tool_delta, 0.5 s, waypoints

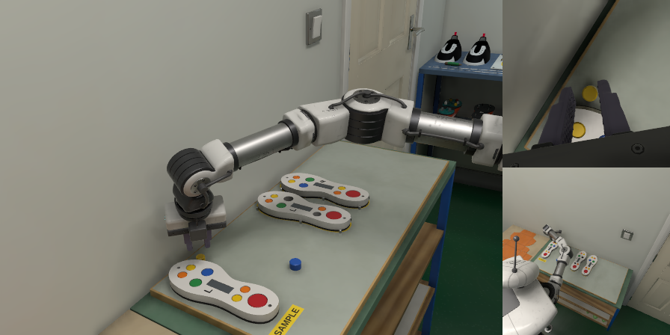R -139 554 793, -8 92 39, 98 0 20, 25. Base. Camera 623, -2 44 90, 100 5 0

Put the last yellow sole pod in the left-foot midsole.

R490500528499500500504 B500500500
